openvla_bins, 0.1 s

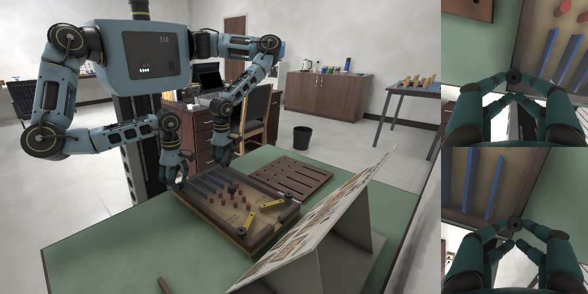R -153 121 742, 2 91 41, -44 38 -81, 21, tips 18 -18 131, 19 20 131, -19 10 129, -19 -7 128. L 7 59 877, 2 91 41, -60 34 -73, 21, tips 18 17 130, 19 -20 131, -19 -7 127, -19 7 127. Base. Camera 1256, -2 -91 -41

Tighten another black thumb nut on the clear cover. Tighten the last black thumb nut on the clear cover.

128 128 128 128 136 130 14 128 128 128 128 128 128 128 128 128 128 128 128 128 128 128 128 128 130 13 128 128 128 128 128 128 128 129 128 128 128 128 128 128 128
